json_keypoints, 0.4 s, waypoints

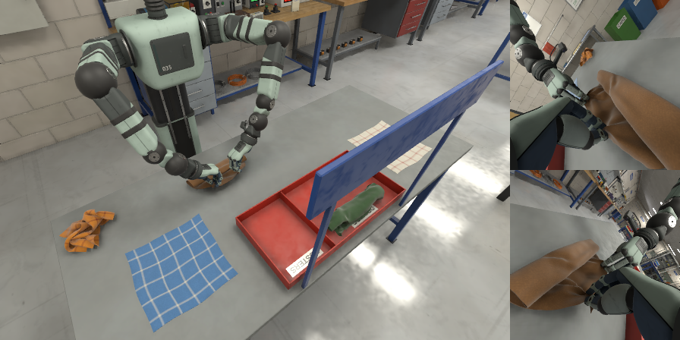R 473 -80 48, 5 7 -100, -10 99 6, 0, tips 12 40 104, 18 51 105, 4 50 105, -11 46 102. L 458 36 48, 5 -8 -100, -10 99 -8, 0, tips 12 -32 105, 18 -42 106, 4 -42 105, -11 -38 102. Base. Camera 1086 -309 770, -57 40 -72, 58 82 -1
{"right": {"points": [466.8, -87.4, 167.5, 473.6, -89.5, 47.3, 471.6, -69.6, 48.5], "thumb": [12.4, 39.6, 103.7], "index": [18.1, 50.7, 105.0], "middle": [3.8, 50.1, 105.2], "ring": [-10.5, 45.5, 102.5]}, "left": {"points": [451.9, 45.3, 167.7, 457.3, 46.2, 47.4, 459.3, 26.4, 49.0], "thumb": [12.2, -31.8, 105.0], "index": [18.0, -42.1, 105.5], "middle": [4.3, -42.3, 104.5], "ring": [-10.6, -37.9, 102.3]}, "base": [0.0, 0.0, 0.000]}

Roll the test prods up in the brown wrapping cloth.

{"right": {"points": [463.8, -88.6, 183.3, 469.6, -90.5, 63.0, 467.5, -70.0, 64.4], "thumb": [16.3, 64.4, 89.9], "index": [16.9, 36.5, 99.5], "middle": [4.1, 41.3, 101.5], "ring": [-10.5, 46.2, 102.6]}, "left": {"points": [448.6, 44.5, 183.9, 453.0, 46.2, 63.6, 455.1, 26.4, 65.0], "thumb": [16.5, -62.6, 89.2], "index": [15.7, -23.6, 96.2], "middle": [4.3, -35.0, 100.6], "ring": [-10.6, -38.6, 102.3]}, "base": [0.0, -0.4, 0.000]}
